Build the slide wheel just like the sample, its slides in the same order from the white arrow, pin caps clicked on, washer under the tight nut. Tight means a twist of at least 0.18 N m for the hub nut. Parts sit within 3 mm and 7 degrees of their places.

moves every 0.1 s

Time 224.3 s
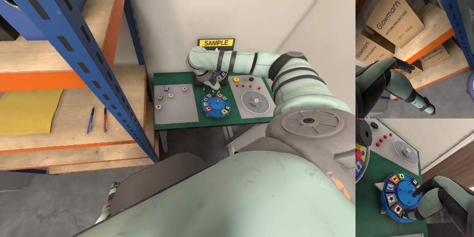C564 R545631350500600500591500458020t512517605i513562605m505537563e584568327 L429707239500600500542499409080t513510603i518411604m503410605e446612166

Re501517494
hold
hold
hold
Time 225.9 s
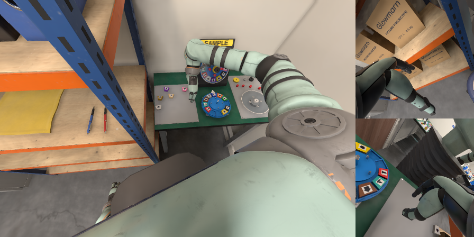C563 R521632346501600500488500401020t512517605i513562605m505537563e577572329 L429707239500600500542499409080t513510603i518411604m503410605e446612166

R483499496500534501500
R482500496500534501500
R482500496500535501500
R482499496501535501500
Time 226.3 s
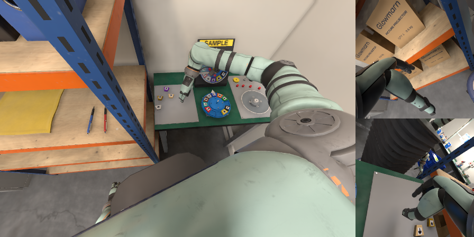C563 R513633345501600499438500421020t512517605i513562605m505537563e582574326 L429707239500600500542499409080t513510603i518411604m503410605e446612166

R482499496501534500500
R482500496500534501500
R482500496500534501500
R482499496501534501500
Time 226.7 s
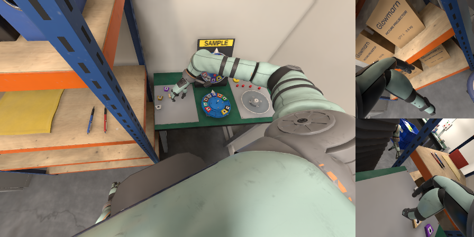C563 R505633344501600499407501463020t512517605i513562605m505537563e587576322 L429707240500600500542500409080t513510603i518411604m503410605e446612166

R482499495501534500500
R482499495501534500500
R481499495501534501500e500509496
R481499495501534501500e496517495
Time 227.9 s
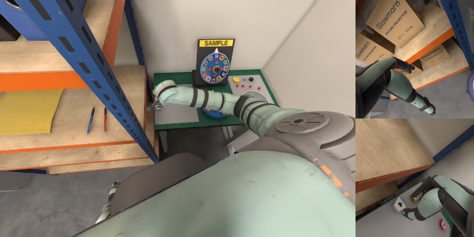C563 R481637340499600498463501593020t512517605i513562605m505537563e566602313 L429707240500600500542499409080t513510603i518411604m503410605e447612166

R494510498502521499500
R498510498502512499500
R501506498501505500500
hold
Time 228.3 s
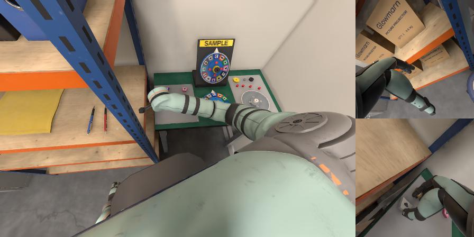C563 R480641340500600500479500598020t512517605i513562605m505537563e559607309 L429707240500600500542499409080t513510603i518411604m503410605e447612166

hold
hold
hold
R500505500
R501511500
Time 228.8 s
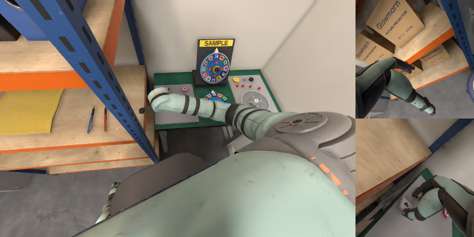C563 R480642340500600500478500598020t512517605i513562605m505537563e559607308 L429707240500600500542500409080t513510603i518411604m503410605e447612166

R501511500
R501509500
R501505499
hold
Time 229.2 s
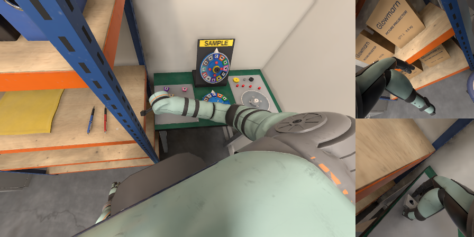C563 R480647340500600500478500598020t512517605i513562605m505537563e560608308 L429707240500600500542500409080t513510603i518411604m503410605e447612166

hold
hold
Rt500505500i500497501
hold
Rt500505500i500496500
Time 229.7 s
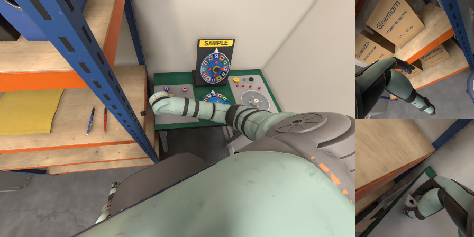C563 R480647340500600500478500598015t513521605i513560606m505537563e560608308 L429707240500600500542500409080t513510603i518411604m503410605e447612166

Rt500505500i500494500
Rt500504500i500494500
Rt500504500i500494500
Rt500503499i500496499
Rt501507498i501493498m500500498
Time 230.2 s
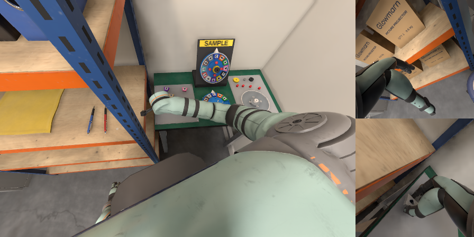C563 R480647340500600500478500598011t513523605i512556606m505537563e560608308 L429707240500600500542500409080t513510603i518411604m503410605e447612166

Rt501511496i502489496m500500497
Rt501511497
R500493500500498500500t501512497i502489497m500500497e501496505
R500484500500495500500m500500497e504493509
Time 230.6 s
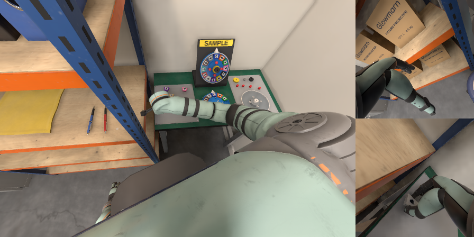C563 R480646340500600500477500597010t513524604i513555605m505537559e560607309 L429707240500600500542500409080t513510603i518411604m503410605e447612166

R505477499500487500500i501489497
R512473497500477500500m500500497
R521477496500470500500
R531485495499466500500
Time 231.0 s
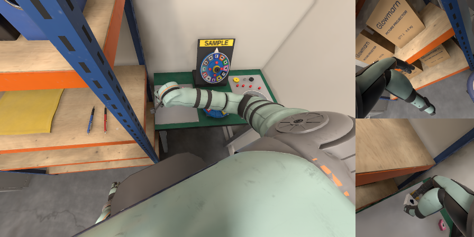C563 R485636339500600501448499586010t513524604i513556605m505537556e572598315 L430707239500600500542499409080t513510603i518411604m503410605e447612166

R537492494499464500500m500500498
R538497493499464500500
R538499493499464500500
R538498494499464500500m500501498
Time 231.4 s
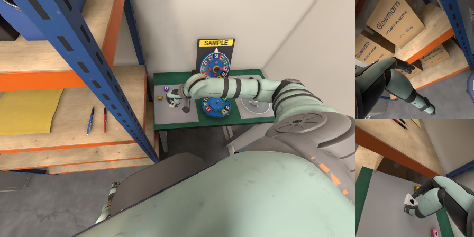C563 R501635337501600500411500546010t513524604i512556605m505537554e594580316 L429707240500600500542500409080t513510603i518411604m503410605e446612166

R539498493499464500500
R539498494499464500500
R538498495499465500500
R538498496499465500500
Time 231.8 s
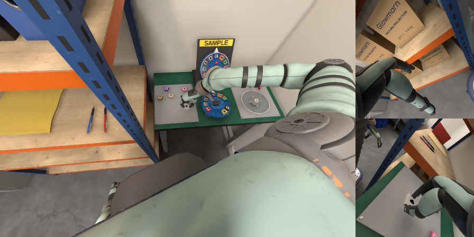C563 R518634334501600501400501493010t513524604i512556605m505538552e604563314 L429707240500600500542500409080t513510603i518411604m503410605e446612166

R538499494499464500500
R538499493499464500500
R538499494499464500500
R537499494499464500500
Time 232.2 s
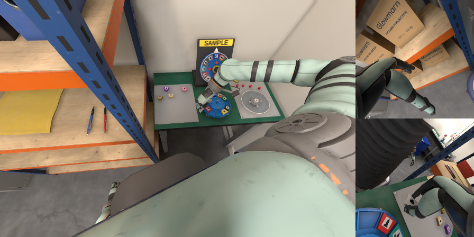C563 R535634332500600501418500442010t513524604i512556605m505538552e607559312 L429707240500600500542500409080t513510603i518411604m503410605e446612166

R535502494499466499500
R532506495499468499500
R523510496500475499500
R511513497500485499500
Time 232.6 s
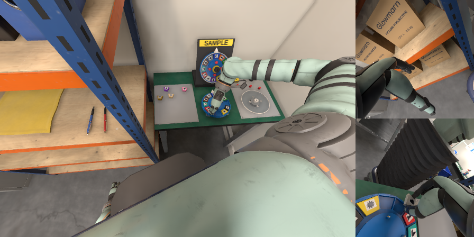C564 R548637330499600500453500412010t513524604i512556605m505538552e607560312 L429707239500600500542500409080t513510603i518411604m503410605e446612166

R503510498500493499500
R500504499500498499500
hold
hold
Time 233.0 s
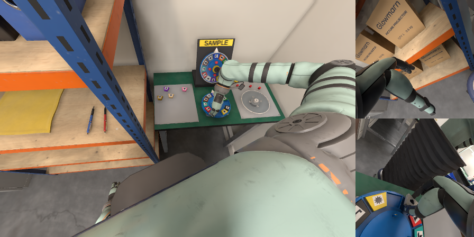C564 R549640329500600500458500409010t513524604i512556605m505538552e606563312 L429707239500600500542500409080t513510603i518411604m503410605e446612166

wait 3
R499498499
hold
hold
Rt500508498i502491498
Rt500503499i501497499
Rt500499500i500501500
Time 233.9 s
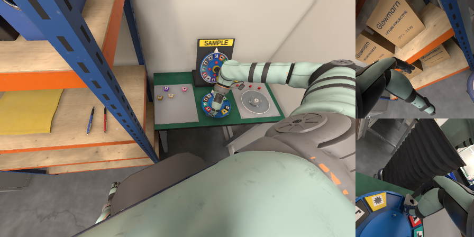C564 R549640329500600500458500409011t513524604i513556605m505538552e606563312 L429707239500600500542500409080t513510603i518411604m503410605e446612166

Rt500499500i499501500
Rt500498500i499502500
Rt500498500i500502500
Rt500494500i500505500m500500502
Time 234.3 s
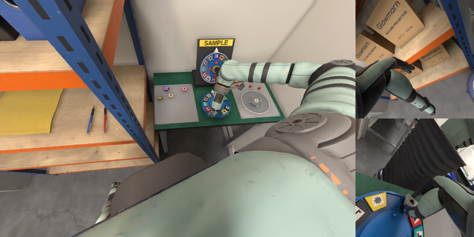C564 R549640329500600500458500409014t512521604i512558605m505538552e606563312 L429707239500600500542500409080t513510603i518411604m503410605e446612166

Rt500495500m500499505
Ri500503500m500498506
Rm500499506
Rm500500505
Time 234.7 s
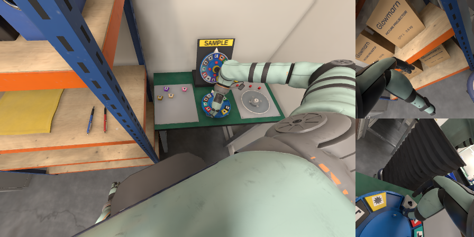C564 R549640329500600500458500409020t512517604i512562605m505536558e606563312 L429707239500600500542500409080t513510603i518411604m503410605e446612166

R499497499502500499500
R499496499504500498500
R500496501506500498500m500500501
R501495503506500497500
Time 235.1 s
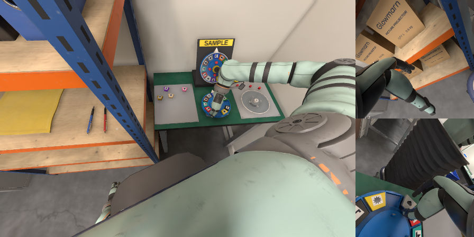C564 R549640330502600505458506409020t512517604i512563605m505536562e606561312 L429707239500600500542500409080t513510603i518411604m503410605e446612166

R503496506505500497500
R504498509504500499500
R503498507
hold
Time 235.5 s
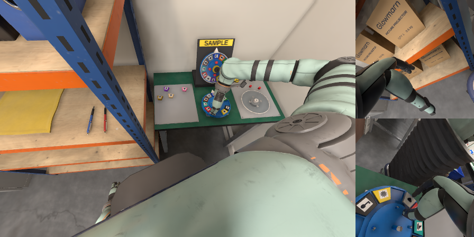C564 R551639333505599511459512410020t512517604i512563605m505536562e607560312 L429707239500600500542500409080t513510603i518411604m503410605e446612166

R500495500
R498492499499501500500
R493489502498504501500
R487488507498509502500
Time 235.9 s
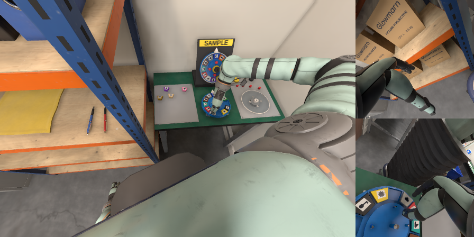C563 R549636334504599509456510411020t512517604i512563605m505536562e606559313 L429707240500600500542500409080t513510603i518411604m503410605e446612166

R481491511499519502500
R477495513499528503500
R475497514499533504500
R473498515499536504500
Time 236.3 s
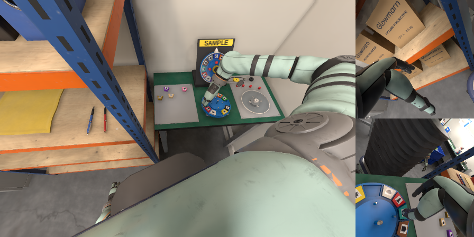C564 R540634339503600506425506434020t512517604i512563605m505536562e606560313 L429707239500600500542500409080t513510603i518411604m503410605e446612166

R473499516499536503500
R473499516499536503500
R472498516500536503500
R472498516500536502500e494497507
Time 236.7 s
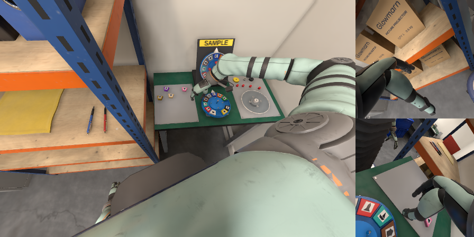C564 R528634347502600502401502483020t512517604i512563605m505536562e604562314 L429707239500600500542500409080t513510603i518411604m503410605e446612166

R473498515499537502500e491497509
R473498515499536502500e489503509
R472498514500536501500
R472498514501536501500
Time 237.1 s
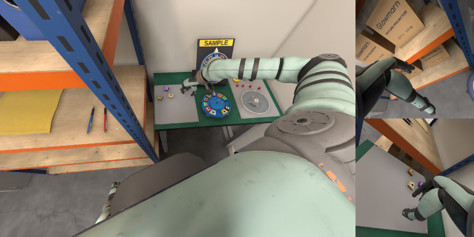C564 R516635354501600499407502537020t512517604i512563605m505536562e599564318 L429707239500600500542500409080t513510603i518411604m503410605e446612166

R472498516501536501500
R472498517501536500500
R472497516502537500500
R472498516502537500500
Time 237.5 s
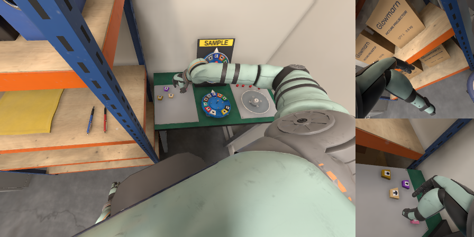C564 R504634362500600498441502581020t512517604i512563605m505536562e588576322 L429707239500600500542499409080t513510603i518411604m503410605e446612166

R472498516502537500500
R473499515502536500500
R475503513502534499500
R479508511501531499500
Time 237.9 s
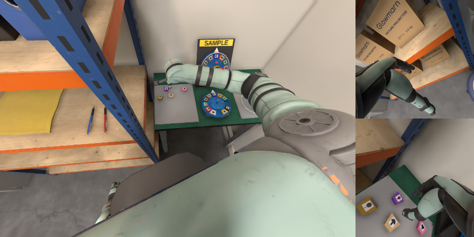C564 R494635368499600499485501599020t512517604i512563605m505536562e567587325 L429707239500600500542499409080t513510603i518411604m503410605e446612166

R487512506501523499500
R494513502502513499500
R499508499501506500500
hold
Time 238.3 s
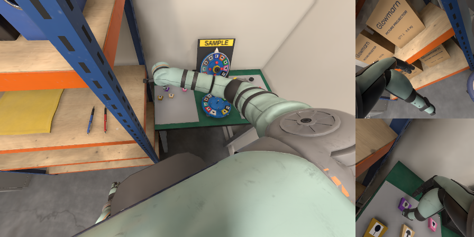C564 R489641371500600499515501599020t512517604i512563605m505536562e557592323 L430707239500600500542499409080t513510603i518411604m503410605e447612166

hold
hold
hold
R500505500
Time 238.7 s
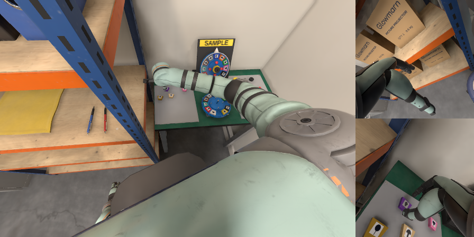C564 R489641371500600500515500599020t512517604i512563605m505536562e557592323 L429707239500600500542499409080t513510603i518411604m503410605e447612166

R500511500
R500512499
R500509499
R501504499
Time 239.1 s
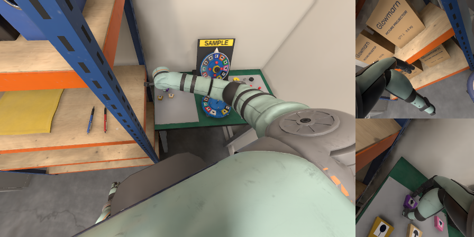C564 R489646371500600500515500599020t512517604i512563605m505536562e556593322 L429707239500600500542499409080t513510603i518411604m503410605e447612166

R501500499
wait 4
R501499500
Re501497502
hold
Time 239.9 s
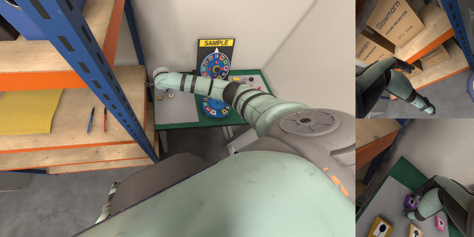C564 R489647371500600500515500599020t512517604i512563605m505536562e556593322 L429707239500600500542500409080t513510603i518411604m503410605e447612166

R500498499
hold
Rt500503500i500497500
Rt500505500i500494500
hold
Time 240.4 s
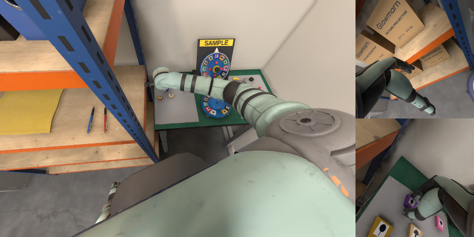C564 R489647371500600500515500599017t513519604i512560606m505536562e556593323 L429707239500600500542500409080t513510603i518411604m503410605e447612166

Rt500504500i500494500
Rt500504500i500494500
Rt500504500i500494500
Rt500502499i500496499
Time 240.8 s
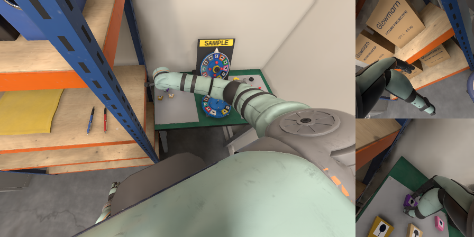C564 R489647371500600500515500599012t513522605i512556606m505536562e556593323 L429707239500600500542500409080t513510603i518411604m503410605e447612166

Rt500506498i501493497m500500499
Rt501510497i502489496m500500497
Rt501511497
R501497499t501511497m500500497
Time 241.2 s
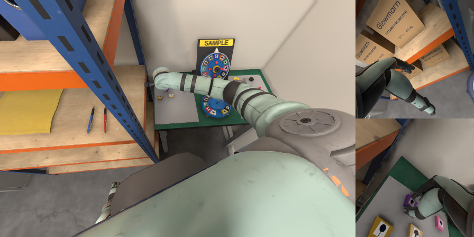C564 R489647371500600500515500599011t513522604i513554605m505536560e556593323 L429707239500600500542499409080t513510603i518411604m503410605e447612166

R501489499501496500500m500500497
R501481499501491500500
R505476496500481500500m500500497
R511475493499472500500
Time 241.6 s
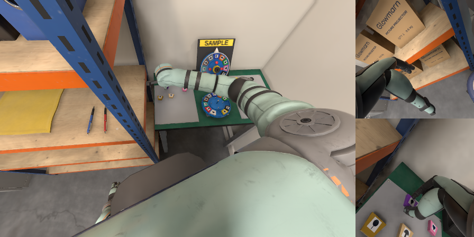C564 R489641370500600501504499600010t513522604i513554605m506536557e562589324 L430707239500600500542500409080t513510603i518411604m503410605e447612166

R519480489500467500500
R525488484500464500500m500500498
R528494482499463500500e548472495
R528497482499464500500e544469493
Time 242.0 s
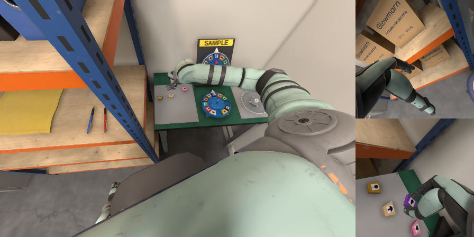C564 R499634364500600501448499586010t513522604i513554605m506537554e582579323 L429707239500600500542500409080t513510603i518411604m503410605e446612166

R528499482499464500500m500501499
R529500482499463500500
R529500481498463500500
R529499482499464500500
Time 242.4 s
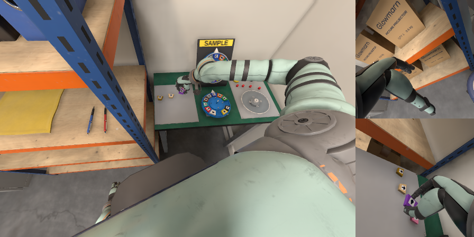C563 R512635356501600500411501545011t513522604i513554605m506537553e596565320 L429707240500600500542500409080t513510603i518411604m503410605e446612166

R529498483499464500500
R528498483499464500500
R527498483499464500500
R527498482499464500500
